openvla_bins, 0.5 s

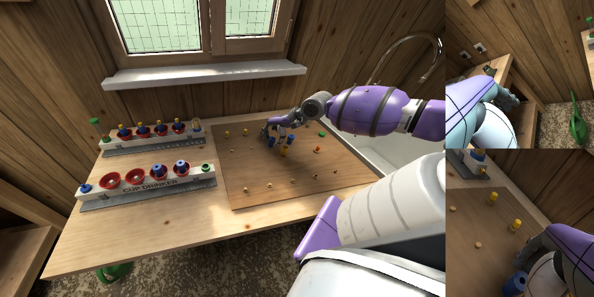R 203 -35 653, 0 73 68, -58 -56 59, 43, tips 15 18 125, 24 76 125, 6 75 125, -10 40 66. L -476 170 16, 0 72 70, 69 50 -52, 96, tips 15 12 123, 21 -106 124, 4 -106 125, -13 -107 122. Base. Head -44 44. Camera 474, 0 -72 -70

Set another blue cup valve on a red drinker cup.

128 127 129 128 128 128 105 128 131 128 128 126 128 128 126 128 128 128 128 128 128 128 128 128 128 255 128 128 128 128 128 128 128 128 128 128 128 128 128 128 128 128 128
